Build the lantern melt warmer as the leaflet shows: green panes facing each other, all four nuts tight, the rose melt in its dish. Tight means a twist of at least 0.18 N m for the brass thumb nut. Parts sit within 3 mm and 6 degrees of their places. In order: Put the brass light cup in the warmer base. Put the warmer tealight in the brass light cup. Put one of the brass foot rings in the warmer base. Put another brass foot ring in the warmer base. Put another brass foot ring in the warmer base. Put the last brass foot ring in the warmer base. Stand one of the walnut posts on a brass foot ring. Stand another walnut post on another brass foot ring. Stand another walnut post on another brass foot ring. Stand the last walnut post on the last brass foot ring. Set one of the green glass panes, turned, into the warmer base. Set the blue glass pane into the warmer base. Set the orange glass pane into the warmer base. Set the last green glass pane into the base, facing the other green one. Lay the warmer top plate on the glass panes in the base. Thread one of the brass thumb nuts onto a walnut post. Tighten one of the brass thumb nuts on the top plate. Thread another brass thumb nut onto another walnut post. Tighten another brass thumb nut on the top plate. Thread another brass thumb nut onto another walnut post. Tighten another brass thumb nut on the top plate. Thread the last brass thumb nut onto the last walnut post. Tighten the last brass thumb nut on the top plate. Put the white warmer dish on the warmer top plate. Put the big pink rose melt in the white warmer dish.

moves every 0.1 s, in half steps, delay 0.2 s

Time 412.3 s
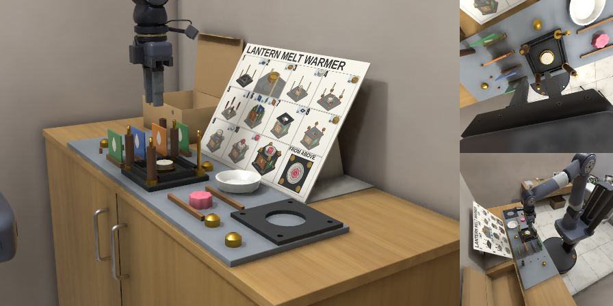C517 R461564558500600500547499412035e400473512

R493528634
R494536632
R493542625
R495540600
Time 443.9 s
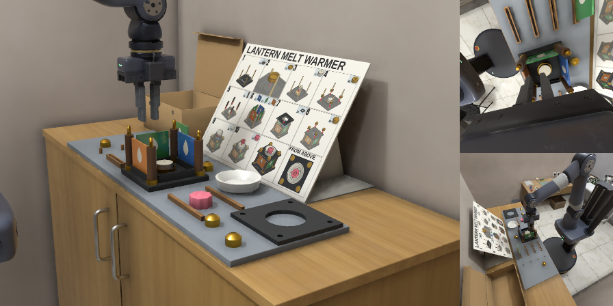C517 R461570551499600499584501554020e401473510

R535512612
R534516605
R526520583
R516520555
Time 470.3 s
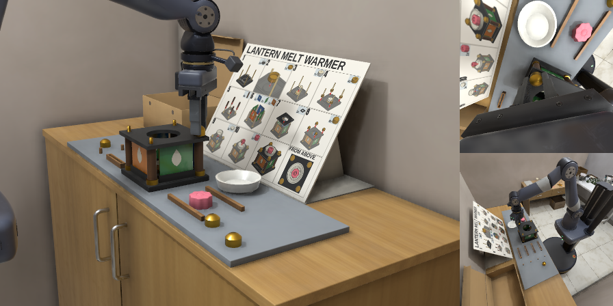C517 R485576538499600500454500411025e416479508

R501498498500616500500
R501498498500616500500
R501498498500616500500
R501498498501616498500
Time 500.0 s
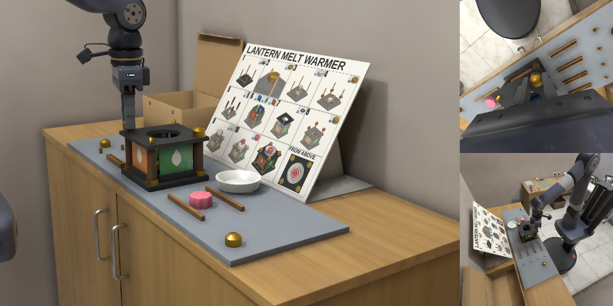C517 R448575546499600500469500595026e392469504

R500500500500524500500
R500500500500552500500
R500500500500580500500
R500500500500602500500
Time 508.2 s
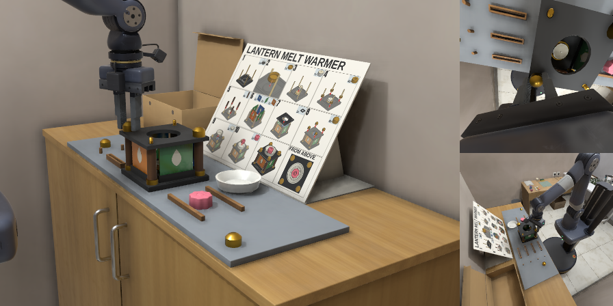C517 R448576546499600500574500433026e392469504

R498498499502616501500
R498498499502616501500
R498498499500614500500
R500498500500614500500
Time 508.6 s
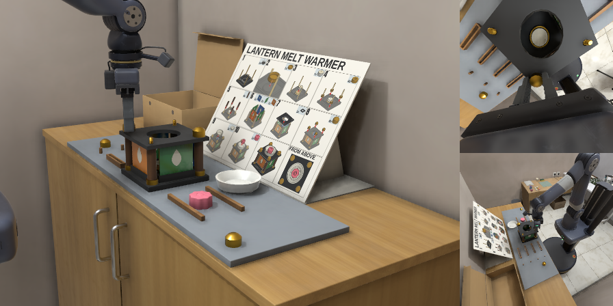C517 R448576546499600500496500400026e392469504

R500498500502614501500
R500498500502616501500
R500498500500616500500
R500498500500616500500
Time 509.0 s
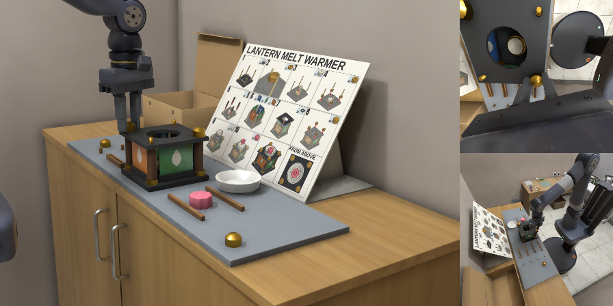C517 R448576546499600500422499437026e392469504

R500498500500616500500
R500498500500612500500
R500498500500590500500
R500498500500566500514
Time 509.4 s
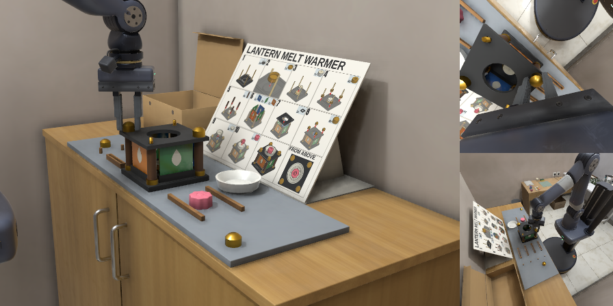C517 R448576546499600500402499518026e393469504

R500498500500536500508
R500498500500512500500
R499500497
R499500497500496500500
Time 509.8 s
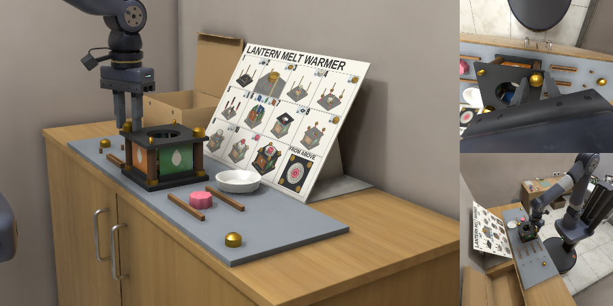C517 R448576546499600500417499556034e393469504

R499500497500476500500
R501500498500450500500
R501500498500420500500
R500498500502398501500
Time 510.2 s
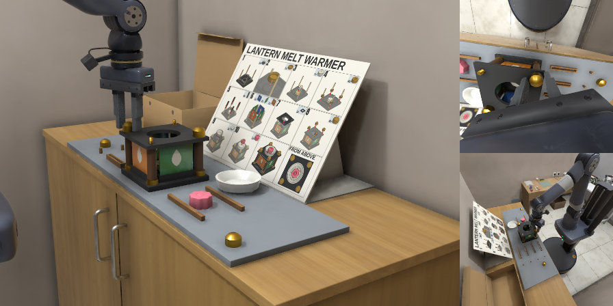C517 R448576546499600500411499545034e393469504

R498498499502386501500
R499500497501384498500
R499500497501384498500
R500498500500384500500
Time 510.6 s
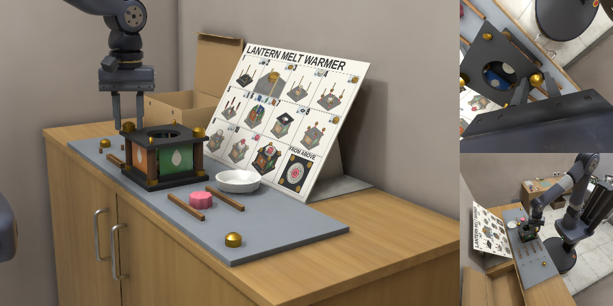C517 R448576546499600500404499471034e392469504

R501498498500384500500
R501500498500386500500
R501500498500386500500
R500500500500384500500
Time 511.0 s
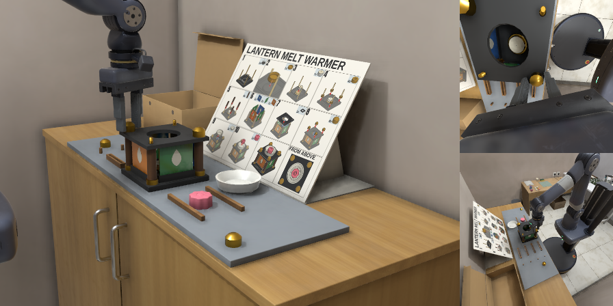C517 R448576546499600500450500413034e392469504

R498500499500384500500
R498498499500384500500
R501498498500384500500
R501500498501386498500
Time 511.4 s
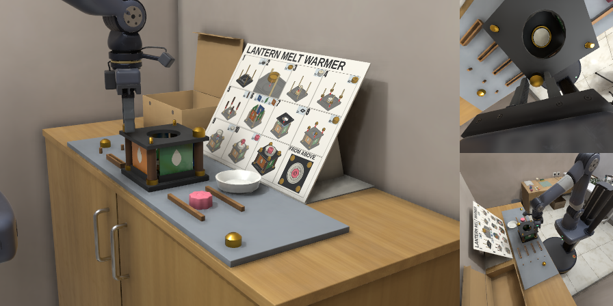C517 R448576546499600500544501410034e392469504

R501500498501386498500
R500498500498386499500
R500498500498384499500
R499500497500386500500
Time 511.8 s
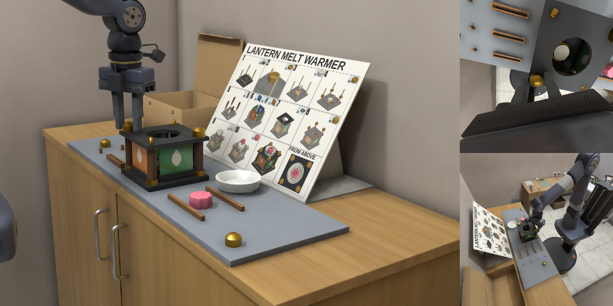C517 R448576546499600501597501475034e392469504

R499500497500384500500
R501500498500384500500
R500500500500384500500
R499498497500384500500
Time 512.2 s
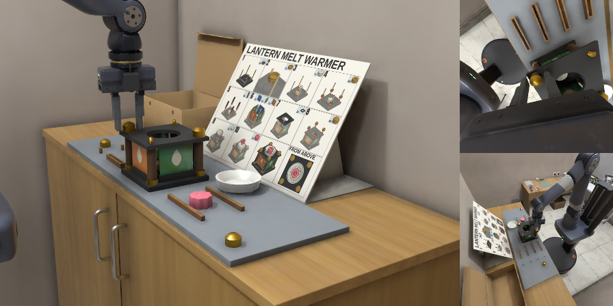C517 R448576546499600500582500557034e392469504

R499498497500386500500
R501500498500388500500
R500500500500410500500
R500498500500436500480
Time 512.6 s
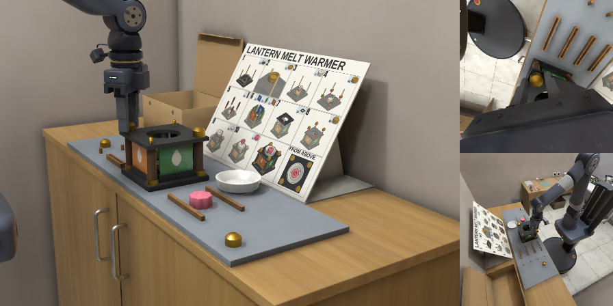C517 R448576546499600500510500600034e393469504

R499498497500464500500
R499500497
hold
hold
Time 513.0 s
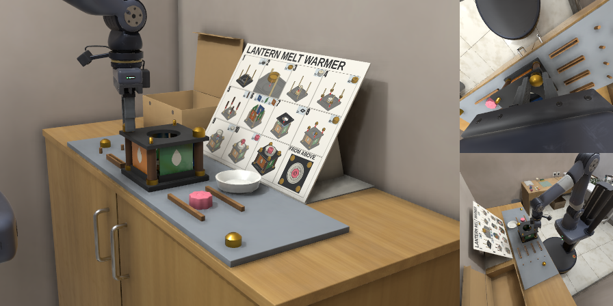C517 R448576546499600500470500595027e392469504

hold
R498500499502524501500
R498500499502552501500
R500500500500582500500
R500500500500604500500
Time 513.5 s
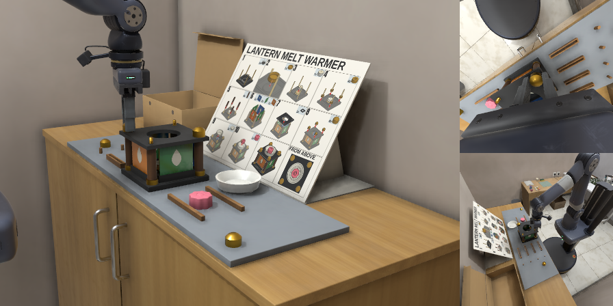C517 R448576546499600500481499598026e392469504

R500500500500612500500
R500500500500614500500
R500500500500614500500
R500500500500616500500
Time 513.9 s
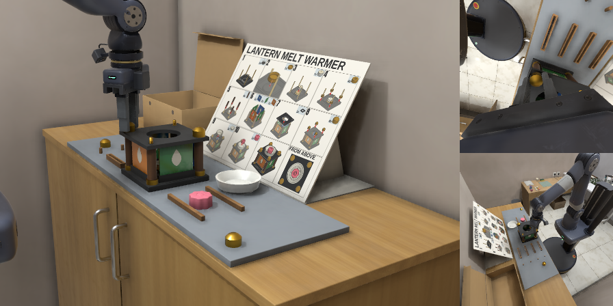C517 R448576546499600500554500584026e392469504

R500500500500616500500
R500500500500616500500
R500500500500616500500
R500500500500616500500
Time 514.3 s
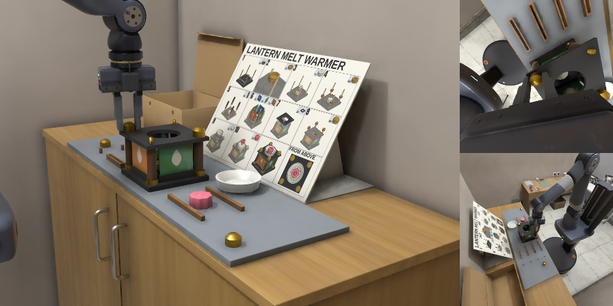C517 R448576546499600500599501513026e392469504

R500500500500614500500
R500500500500614500500
R500500500501616498500
R500500500501616498500
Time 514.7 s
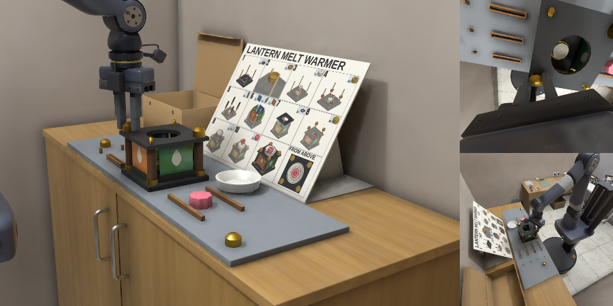C517 R448576546499600500581501442026e392469504

R500500500502616501500
R500500500502616501500
R500500500500618500500
R501500498500616500500
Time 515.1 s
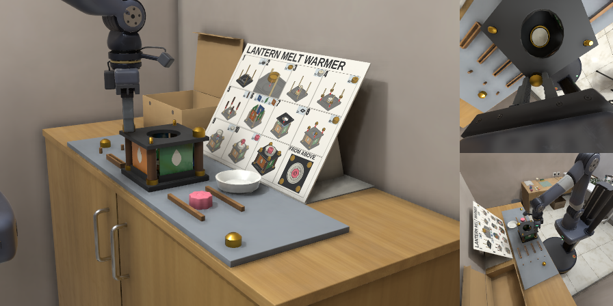C517 R448576546499600500498500400026e392469504

R501500498500614500500
R501500498500616500500
R501500498500616500500
R501500498500614500500
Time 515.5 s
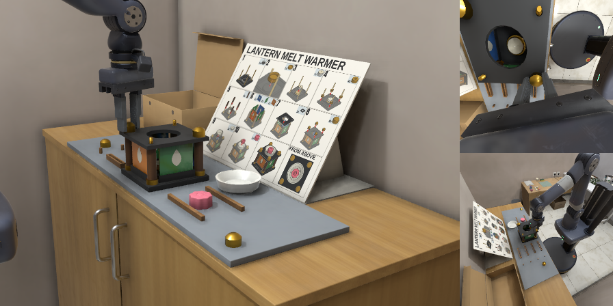C517 R448576546499600500430499429026e393469504

R501500498500616500500
R501500498500612500500
R500500500500590500500
R500500500500566500514
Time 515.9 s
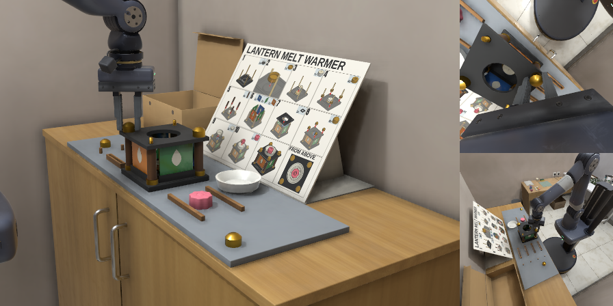C517 R448577546499600500400499508026e393469504

R500500500500536500508
hold
R499500497
R499500497500496500500
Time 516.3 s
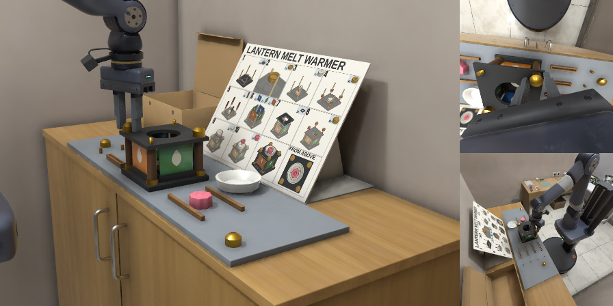C517 R448577547499600500417499556034e393469504

R499498497500478500500
R501498498500452500500
R501498498500422500500
R500500500500400500500
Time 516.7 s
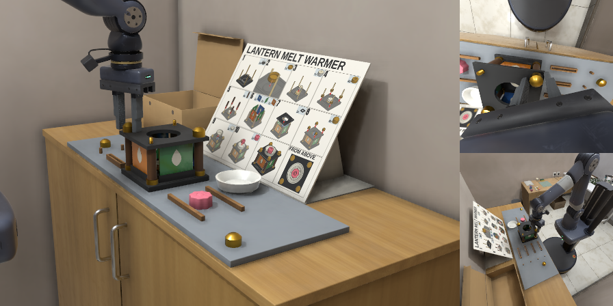C517 R448577546499600500411499546034e393469504

R498500499500390500500
R499500497500388500500
R501500498500388500500
R501498498500390500500
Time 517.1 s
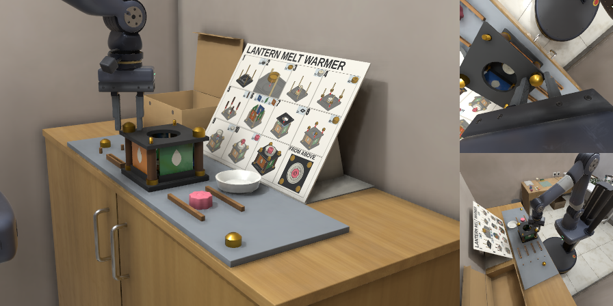C517 R448577546499600500404499473034e393469504

R500498500500390500500
R499500497500388500500
R501500498500388500500
R501498498500388500500
